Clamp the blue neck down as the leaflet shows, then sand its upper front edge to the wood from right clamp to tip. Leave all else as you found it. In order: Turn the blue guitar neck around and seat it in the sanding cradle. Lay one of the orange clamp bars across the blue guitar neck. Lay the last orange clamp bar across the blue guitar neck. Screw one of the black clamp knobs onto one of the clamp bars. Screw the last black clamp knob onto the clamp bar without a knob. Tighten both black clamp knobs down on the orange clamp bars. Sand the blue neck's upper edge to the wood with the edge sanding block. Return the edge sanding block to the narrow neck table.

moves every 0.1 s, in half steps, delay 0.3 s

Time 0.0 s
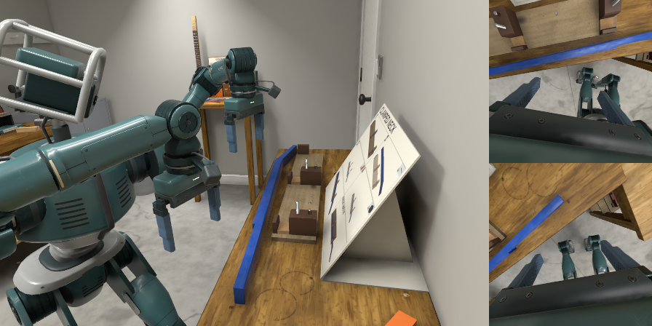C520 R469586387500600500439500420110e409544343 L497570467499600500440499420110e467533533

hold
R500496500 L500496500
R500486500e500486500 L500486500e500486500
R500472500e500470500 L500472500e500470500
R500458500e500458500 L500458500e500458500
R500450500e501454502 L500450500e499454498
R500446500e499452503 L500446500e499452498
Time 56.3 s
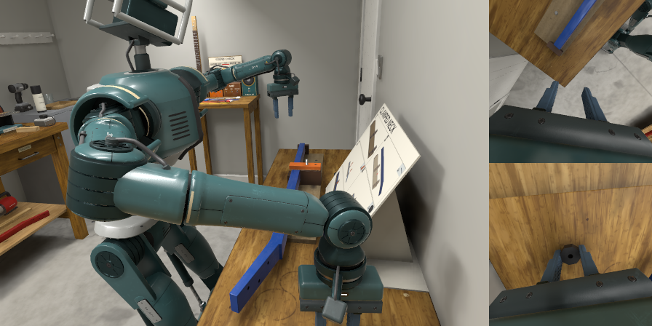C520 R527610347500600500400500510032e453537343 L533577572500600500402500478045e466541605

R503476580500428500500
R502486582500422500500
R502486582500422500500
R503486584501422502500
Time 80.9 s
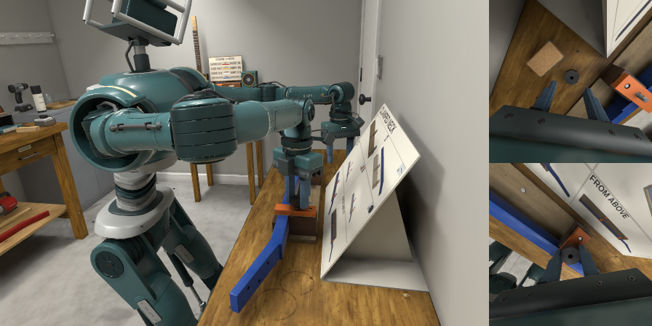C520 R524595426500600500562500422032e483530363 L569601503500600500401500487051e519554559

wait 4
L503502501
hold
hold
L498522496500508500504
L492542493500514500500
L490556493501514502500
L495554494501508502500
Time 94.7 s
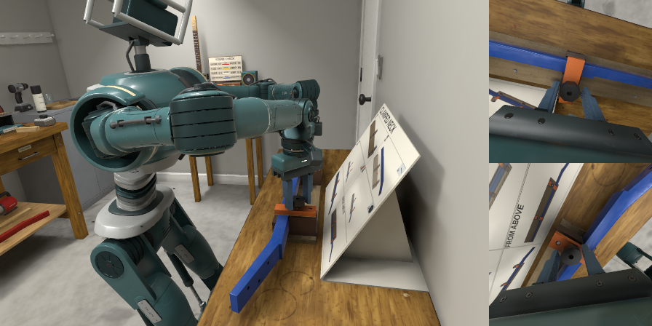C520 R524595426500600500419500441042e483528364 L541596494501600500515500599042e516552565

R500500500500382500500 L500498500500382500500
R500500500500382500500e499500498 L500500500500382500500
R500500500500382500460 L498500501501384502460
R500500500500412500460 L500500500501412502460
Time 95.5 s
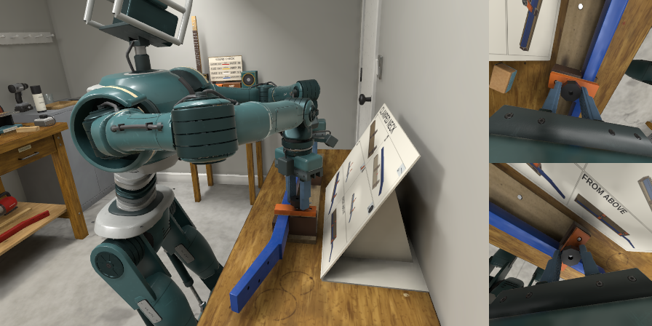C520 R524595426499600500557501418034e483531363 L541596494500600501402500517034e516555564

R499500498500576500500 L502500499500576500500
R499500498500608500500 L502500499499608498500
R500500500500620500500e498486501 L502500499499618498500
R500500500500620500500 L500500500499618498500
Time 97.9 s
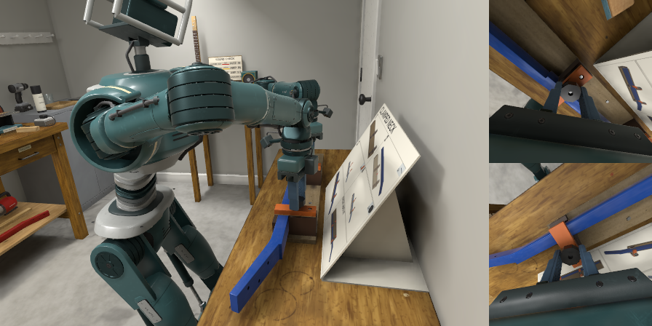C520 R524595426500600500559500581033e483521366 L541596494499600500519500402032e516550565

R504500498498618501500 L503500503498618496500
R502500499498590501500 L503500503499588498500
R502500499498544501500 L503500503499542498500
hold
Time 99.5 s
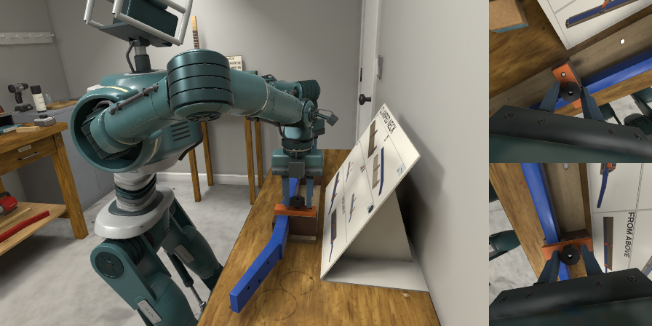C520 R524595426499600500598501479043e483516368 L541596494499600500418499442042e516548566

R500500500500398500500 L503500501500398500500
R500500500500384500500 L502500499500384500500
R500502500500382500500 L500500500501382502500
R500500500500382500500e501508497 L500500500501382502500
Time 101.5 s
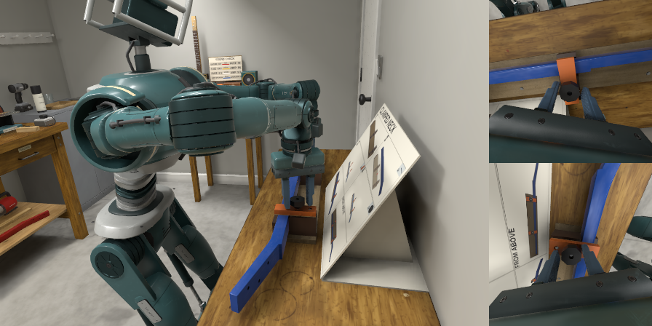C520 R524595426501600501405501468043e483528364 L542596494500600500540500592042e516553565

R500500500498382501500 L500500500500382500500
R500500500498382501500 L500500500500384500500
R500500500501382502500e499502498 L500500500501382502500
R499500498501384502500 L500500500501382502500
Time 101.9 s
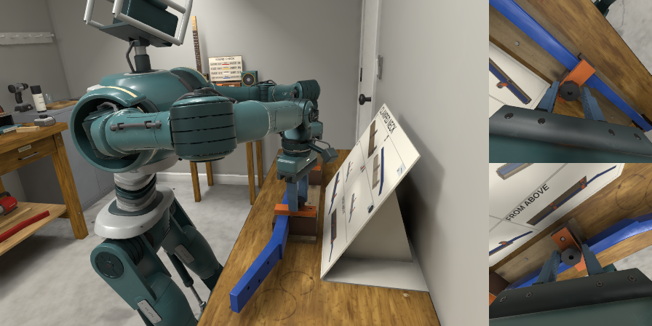C520 R524595426500600501452501412043e483530363 L541596494500600500468500595042e516554565

R500500500500404500460 L500500500500404500460
R498500501500448500460 L500500500500448500460
R498500501500484500460 L500500500500484500460
hold
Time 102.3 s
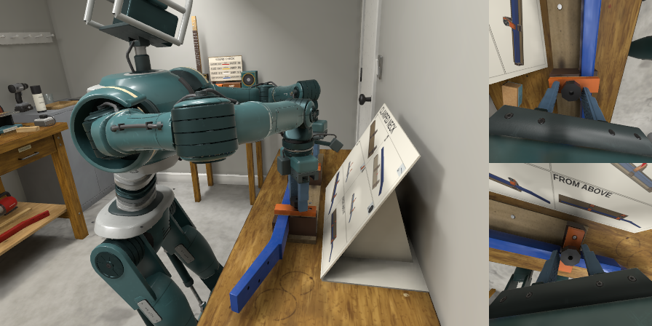C520 R524595426499600501534501406043e483531363 L542596494500600501408500538042e516555564

hold
hold
R500500500500522500500 L502500499500522500500
R500500500500566500500 L502500499500566500500e501490502
R500500500500602500500 L502500499499602498500
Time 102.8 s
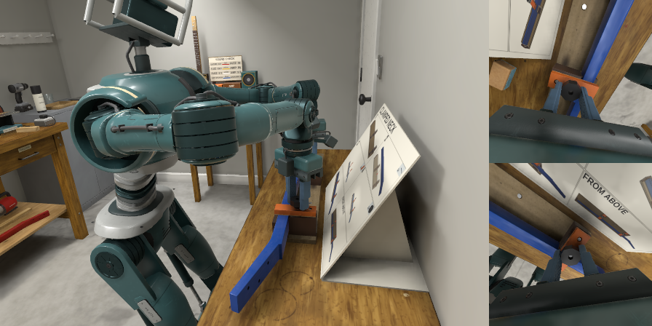C520 R524595426499600500555501416033e483531363 L541596494500600501401500516032e516556564

R500500500500616500500 L502500499499618498500
R500500500500618500500e498490501 L500500500500620500500
R500500500500618500500 L500500500499618498500
R500500500500616500500 L500500500499618498500
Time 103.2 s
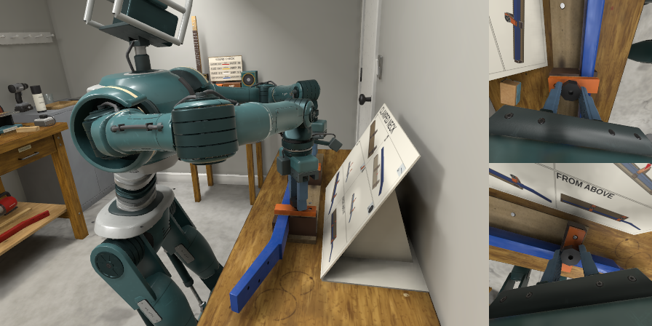C520 R524595426499600501517501401032e483531363 L541596494500600501415500553032e516554565

R501500502499616498500e498488501 L498500501499618498500
R501500502499618498500 L498500501499618498500
R501500502500618500500 L499500503499618498500
R503500501500618500500 L499500503499618498500e497492508
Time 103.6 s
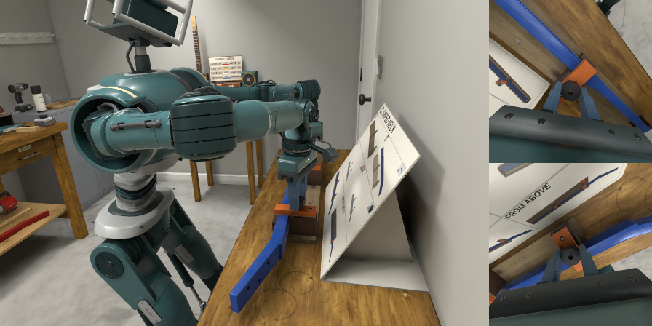C520 R524595426500600501438501422032e483529363 L542596494500600501485499599032e516553565

R503500501499618498500 L498500505499618498500
R503500501499618498500e503488507 L498500505500616500500
R503500501499620498500 L501500506500618500500
R503500501499618498500 L501500506499618498500
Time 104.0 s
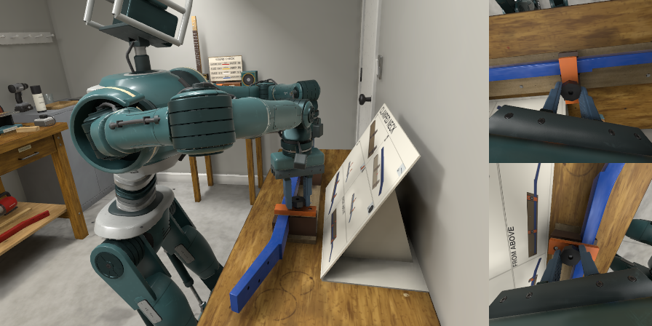C520 R524595425500600501400500495032e482527364 L542596493500600500564499577032e516552565

R504500500498618501500e501484506 L501500508499618498500
R504500500498618501500 L503500507499618498500
R504500500497618499500 L503500507499616498500
R504500500497618499500 L503500507499616498500e497490508
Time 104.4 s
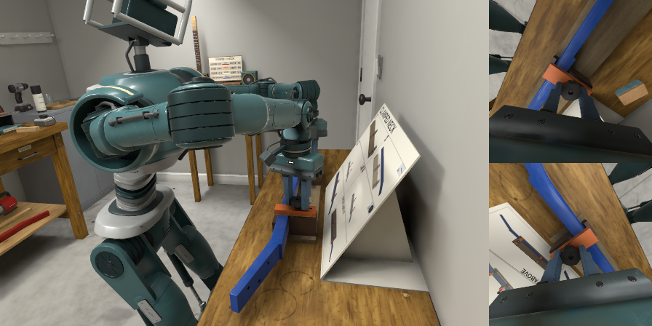C520 R523596426501600501430500571032e483526364 L541596493500600500600500503032e516551565

R504500500497620499500 L505500506498618496500e498488505
R504500500497618499500 L505502506498618496500
R505500498498618501500e501484508 L507502506497616497500
R505500498498618501500 L506502504497616497500
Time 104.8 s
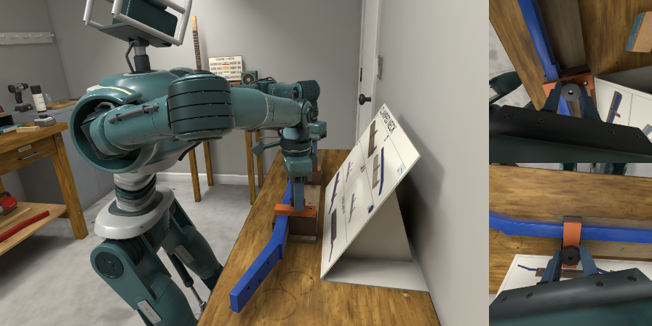C520 R523596426500600500506500600032e483523365 L541596493499600500569501427032e516550565

R504500498498618501500 L506502504497616497500
R504500498498618501500 L508500503497616497500
R504500498498618501500e500480511 L507502501497618499500
R503500497498598501500 L507500501497596499500
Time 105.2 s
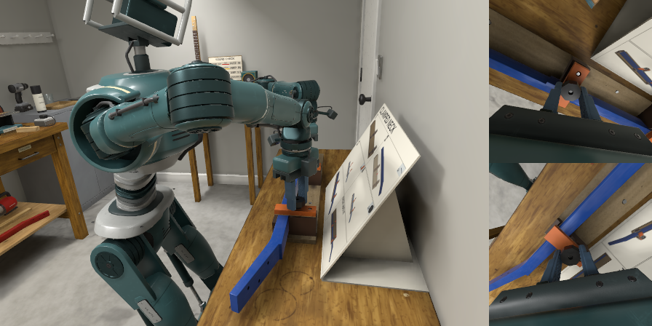C520 R523596426500600500579500561032e483520367 L541596494499600501491501400032e516549565

R503500497498554501500 L506500499497552499500
hold
hold
L502500499500500500500
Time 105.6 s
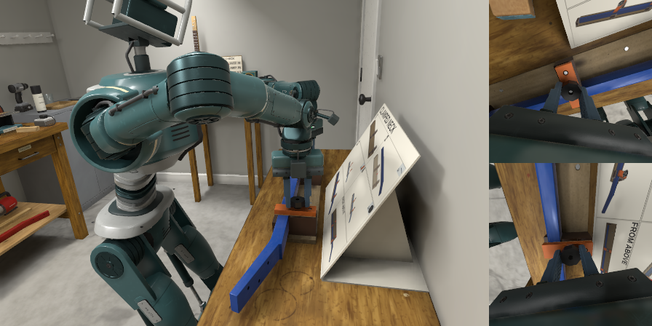C520 R524596426500600500599500486032e483517368 L541597494499600501423500436032e516549565

hold
hold
hold
L500500500500500500500
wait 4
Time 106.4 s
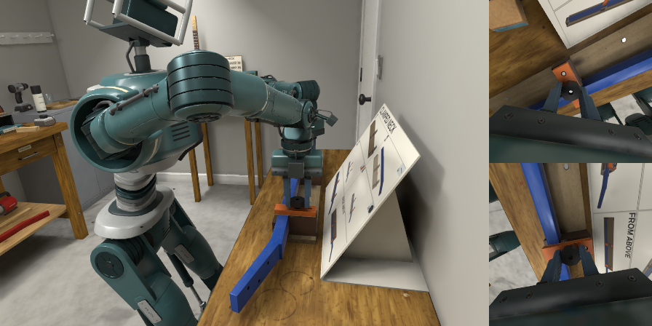C520 R524596426500600500598500479032e483517368 L541597494499600501418500443032e516549565

R503500497498498501510 L500500500500500500510
hold
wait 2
R498500501500474500500 L502500499497472499500
R500500500500430500500 L504500498497428499500
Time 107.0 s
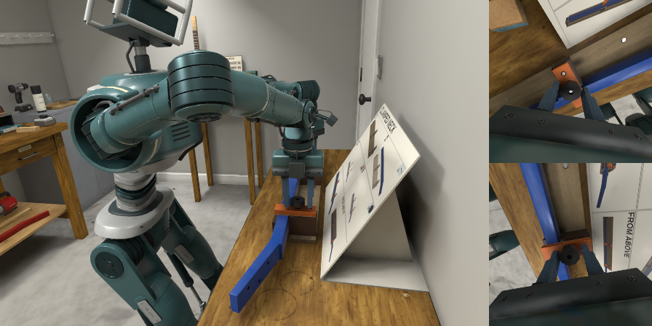C520 R524596426499600499598500479042e483517368 L541597494499600501418500443042e516549565

R500500500500396500500 L504500498498394501500
R500500500501384502500 L502500499499384503500
R500500500501382502500e499512494 L500500500501382502500
R500502500500382500500 L500500500501382502500
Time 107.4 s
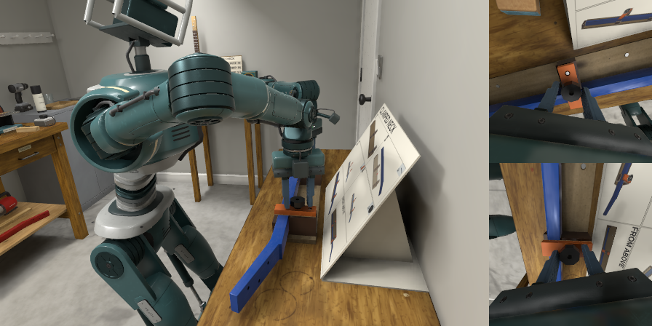C520 R524596426500600499598500521042e483519367 L541597494500600500450500413042e516550566

R500500500500382500500 L500500500500382500500
R500500500500382500500 L500500500500382500500
R500500500500384500500e501510497 L500500500500382500500
R500500500500384500500 L500500500501384502500
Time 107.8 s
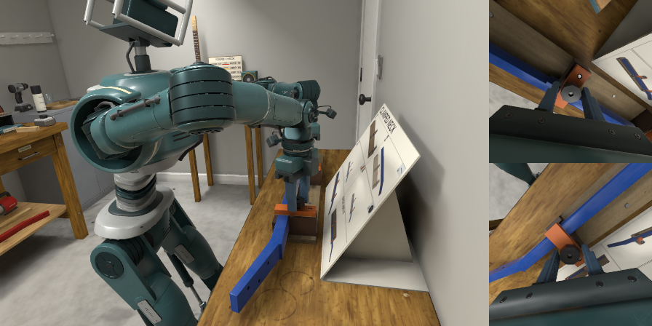C520 R524596426500600499558501582042e483521366 L541597494499600500521500402042e516550566

R500500500500382500500 L500500500501384502500
R500500500501382502500 L500502500500382500500
R500500500501382502500e498506495 L502500499500382500500
R500500500500382500500 L501500502498382501500
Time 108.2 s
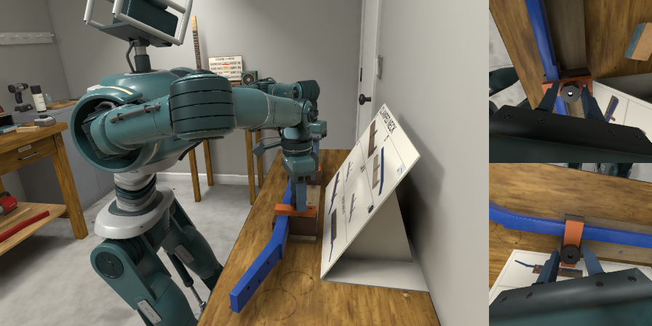C520 R524596426501600499478501597042e483523365 L541597494500600500587500451042e516551566

R500500500500382500500 L500500500498382501500
R500500500500382500500 L500500500501382502500
R500500500500382500500 L500500500501382502500
R500500500500382500500e500506500 L500500500501382502500e500498500
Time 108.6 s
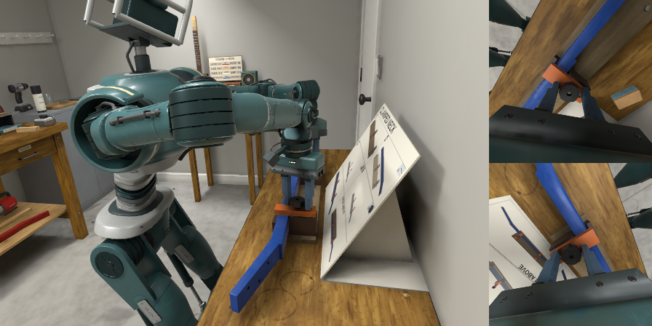C520 R524596426501600500412501547042e483526364 L541597494501600499594500533042e516552565

R500502500501382502500 L500500500500382500500
R501500502501382502500 L501500502500382500500
R500500500500384500500 L500500500501382502500
R500500500500384500500e499500498 L500500500501382502500
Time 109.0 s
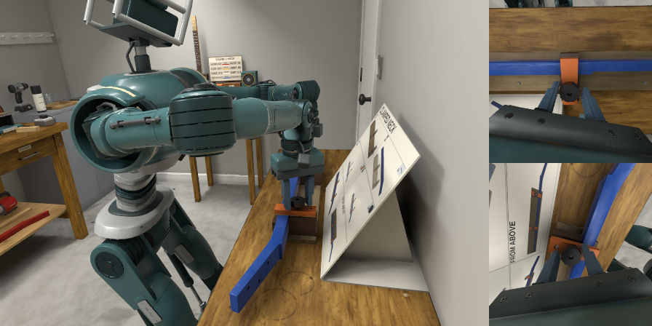C520 R524596426500600501410501456042e483528364 L541597494500600500528500596042e516553565

R500500500500382500500 L500500500501382502500
R500500500500382500500 L500500500500384500500
R500500500500382500500 L500500500500384500500
R500500500500382500500 L500500500501382502500
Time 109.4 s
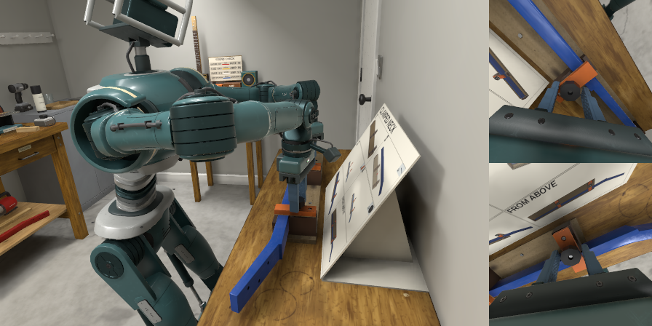C520 R524596426500600501463501407042e483530363 L541597494500600500456500590042e516554565

R500500500500408500460 L500500500501406502460
R500500500498452501460 L500500500500452500460
R500500500498486501460 L500500500500488500460
R500500500500500500466 L502500499499500498467
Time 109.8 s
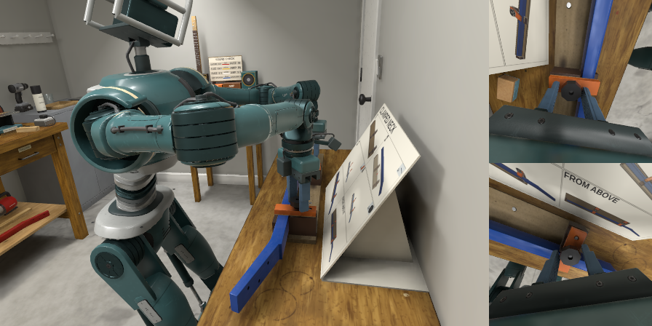C520 R524596426499600501544501410042e483532363 L541597494500600501404499528042e516556564

Re497490499
L502500499500500500500
R500500500500524500500 L502500499500526500500
R500500500500570500500 L502500499500570500500
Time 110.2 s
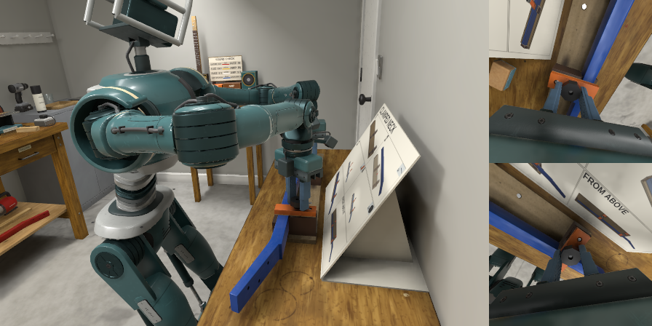C520 R524596426499600500554500416032e483532363 L541597494500600501401500516032e516556564

R500500500500604500500 L502500499499604498500
R500500500500616500500 L502500499499616498500
R500500500500618500500e497490499 L500500500499618498500
R500500500499618498500 L500500500499620498500
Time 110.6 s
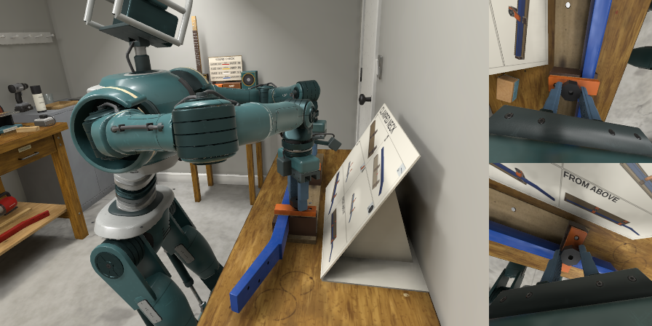C520 R524596426499600500525500403032e483531364 L541597494500600501411499546032e516556564

R500500500499618498500 L500500500499618498500
R501500502499618498500 L498500501497618499500
R501500502499618498500e498488501 L499500503497618499500
R501500502499618498500 L499500503497618499500
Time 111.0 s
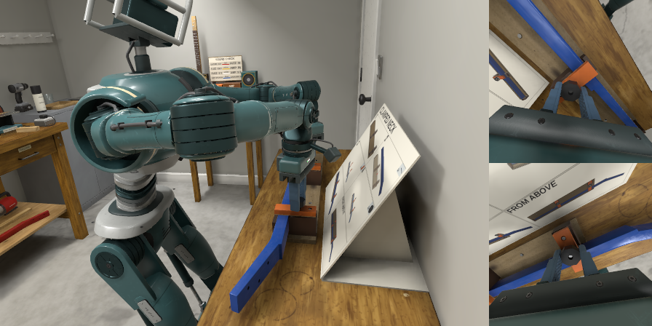C520 R524596426499600501445500417032e483530363 L542597494500600501476499597032e516555564

R503500501499616498500 L499500503497618499500
R503500501497616499500e502488504 L500500504497618499500e499488507
R503500501497618499500 L500500504497618499500
R503500501497618499500 L501500506497618499500
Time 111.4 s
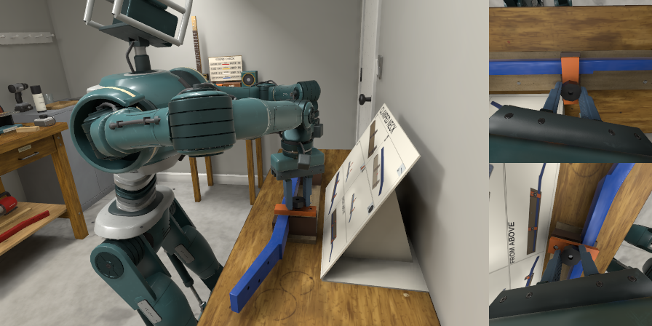C520 R524596425500600501401500486032e483528364 L542597494500600501557499582032e516554564

R503500501497618499500e503488507 L501500506499618498500
R504500500497618499500 L501500506499618498500
R504500500497618499500e504486509 L503500507499618498500
R504500500497618499500 L503500507499616498500
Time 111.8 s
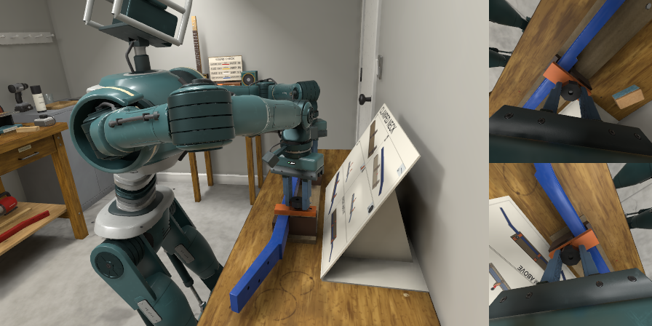C520 R523596426501600501423500564032e482526364 L541597493500600500599500512032e516552565

R504500500498618501500e501482508 L503500507499616498500
R504500500498618501500 L505500506499618498500
R504500498498618501500 L505500506499618498500
R504500498498618501500 L506500504497616499500
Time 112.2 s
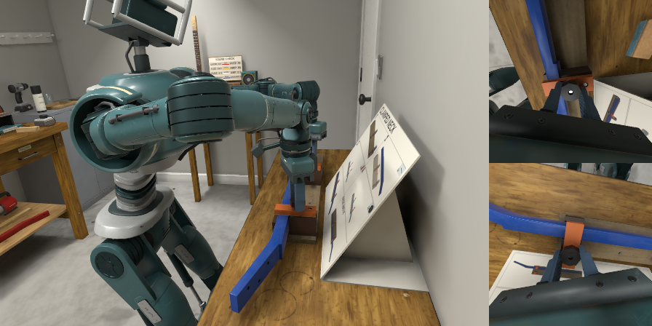C520 R523596426501600500498500600032e483524365 L541597493499600500575500433032e516551565

R504500498498618501500 L506500504497616497500
R504500498498618501500e502482510 L506500504497618497500
R504500498498618501500 L506500504497618499500
R503500497499618503500 L507500501497618499500
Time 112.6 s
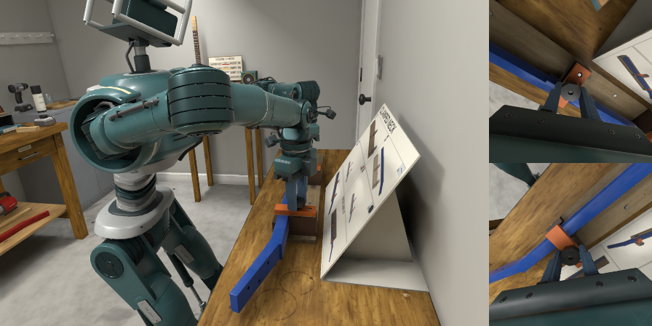C520 R523596426501600500573500568032e483521366 L541597494499600501500501400032e516551565

R503500497499592503500 L507500501497592499500e498494505
R503500497499548503500 L504500500497548499500
hold
hold
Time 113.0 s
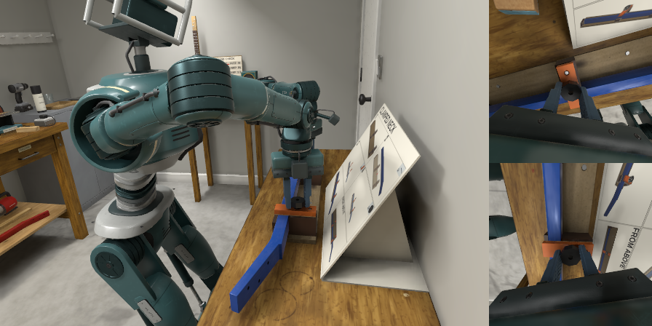C520 R524596426500600500600500492032e483518367 L541597494499600501426501433032e516550565

R502500499500500500500
hold
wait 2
R500500500
hold
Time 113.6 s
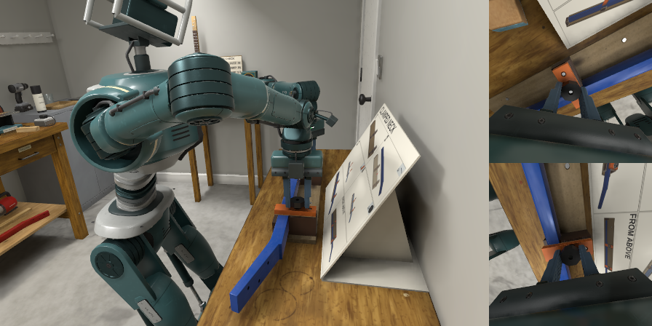C520 R524596426500600500598500480032e483518368 L541597494499600501418500443032e516549565

hold
hold
R500500500500500500510 L504500500497498499510
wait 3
L499500498
R502500499501470502500 L499500498498470501500
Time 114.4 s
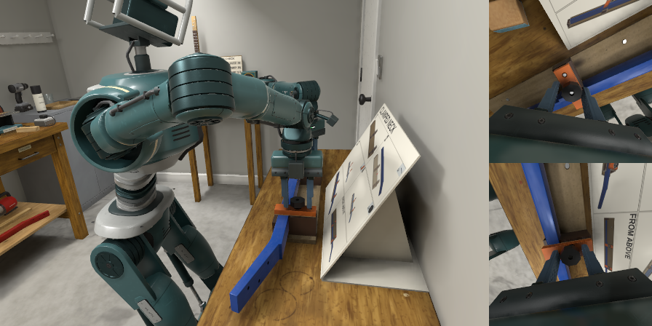C520 R524596426500600500598500480042e483518368 L541597494500600501418500442042e516549566

R501500497499426503500 L500500500498426501500
R501502497498394501500 L500500500501394502500
R502500499500384500500 L500500500501384502500
R500500500500382500500e500510496 L500500500501382502500
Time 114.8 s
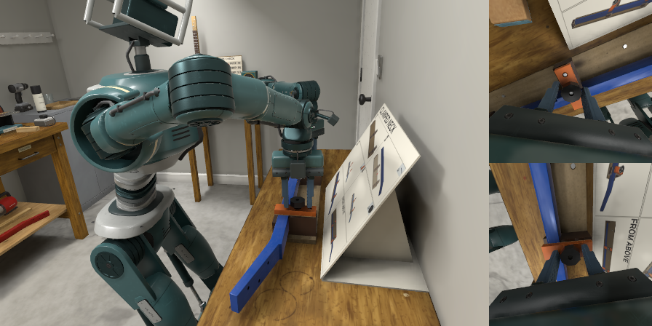C520 R524596426499600500600501495042e483518368 L541597494500600500428500431042e516549566

R500500500500382500500 L500502500501382502500
R500500500500382500500 L500502500500382500500
R500502500501382502500 L500500500500382500500
R500500500500382500500e498508496 L500498500500382500500
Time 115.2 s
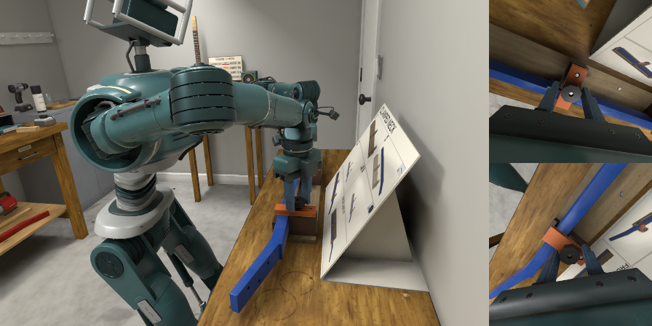C520 R524596426500600499564501577042e483522366 L541597494499600500512500401042e516551566

R500500500500382500500 L500500500501382502500
R502498499500382500500 L500500500499382503500
R500500500501382502500 L500500500498382501500
R500500500500384500500e501510497 L500500500500382500500
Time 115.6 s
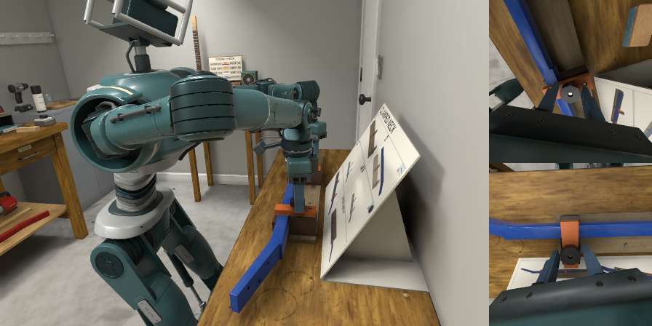C520 R524596426501600499484501599042e483524365 L541597494500600500583500444042e516552565

R500500500500382500500 L500500500501382502500
R500500500500382500500 L500500500501384502500
R500502500501382502500e498506496 L501502502501382502500
R501500502501382502500 L500500500500382500500
